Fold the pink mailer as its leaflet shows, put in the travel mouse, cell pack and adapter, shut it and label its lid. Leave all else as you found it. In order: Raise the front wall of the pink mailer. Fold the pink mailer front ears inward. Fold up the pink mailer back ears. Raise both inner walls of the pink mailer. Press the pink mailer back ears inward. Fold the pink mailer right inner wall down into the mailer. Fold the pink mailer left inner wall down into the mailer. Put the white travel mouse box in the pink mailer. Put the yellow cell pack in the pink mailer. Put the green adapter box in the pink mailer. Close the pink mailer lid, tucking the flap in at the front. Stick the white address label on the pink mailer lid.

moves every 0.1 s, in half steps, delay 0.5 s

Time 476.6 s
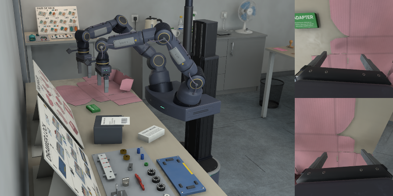C521 R407654745501600497444503583110e455587807 L441654687498600502455497589110e519580689

hold
R504514498 L504514498
R507530496 L504530495
R507540496500502500500 L506540494
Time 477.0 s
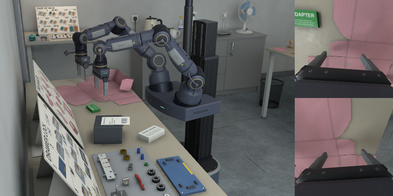C521 R405655744502600497450504586110e454588806 L439656686498600504450495586110e517581689

R507538496 L506538494
R505530497 L505530497
R504524500 L502524499
R504512495 L498512505
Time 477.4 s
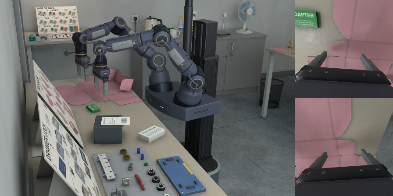C521 R405656744502600497449504586110e454588806 L439656686498600504450495587110e517582689

R509502491 L497504511
R510500485 L493502515
R510498485 L492502518
hold
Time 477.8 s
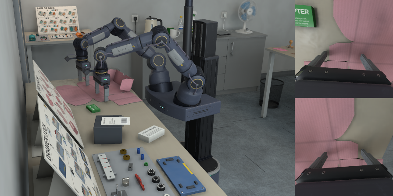C521 R406664743502600497450504586110e452589805 L440664685498600504450495587110e516583688

L497500511
R507492492 L497496511
R507486492 L497488511
R509476491 L497478511
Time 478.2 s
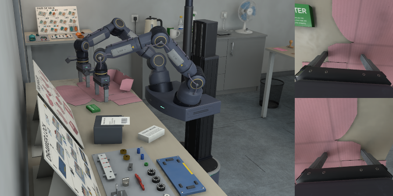C521 R407666741502600498450503587110e452590804 L439666686499600503450497586110e515584689

R510470490 L496470514
R511468487 L495468516
R512470484 L494470519
R513470482 L491472521
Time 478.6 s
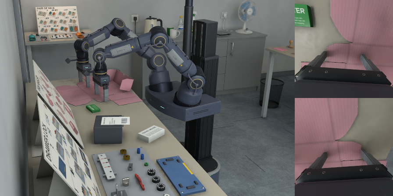C521 R407666741501600498450502587110e452590804 L439666686499600502450497586110e515584689

R511476483 L492476518
R501492502491498496500 L503494501508502507500
R488510520486498492500e488516532 L514510481514502508500
R488512525487500493500 L515512478513500507500
